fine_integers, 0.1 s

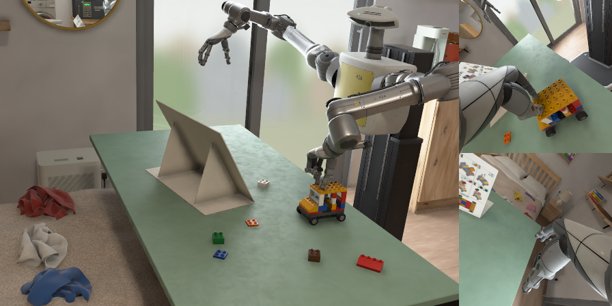R 511 -442 328, 0 0 -100, 100 0 0, 104, tips 9 -10 133, 25 112 135, 6 113 135, -11 113 131. L 489 421 120, 0 -4 -100, 3 100 -4, 6, tips 16 -35 135, 16 -68 135, 7 -47 80, -11 -44 72. Base. Camera 1350 1678 749, -38 -86 -34, -92 38 6
51126,-44164,32835,-22211,-22185,-35,10370,875,-1002,13306,2487,11227,13491,649,11269,13534,-1136,11310,13134,48850,42093,11975,479,31389,-555,643,1593,-3495,13472,1640,-6799,13538,682,-4718,8009,-1069,-4351,7180,0,0,0

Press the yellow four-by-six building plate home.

51043,-44182,32889,-22222,-22202,-37,10370,876,-993,13308,2491,11221,13493,655,11266,13535,-1140,11305,13136,48741,42128,12612,472,31370,-650,742,1598,-3388,13510,1574,-6917,13548,669,-4730,7920,-1071,-4331,7214,1,2,2
